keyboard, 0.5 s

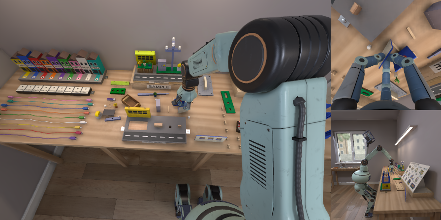R 101 626 426, -1 100 0, -26 0 96, 1, tips 0 -11 147, 6 4 146, -6 4 146. Base. Camera 1448, 0 84 54, 100 0 0

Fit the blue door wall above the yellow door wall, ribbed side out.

> r45 s1 x1
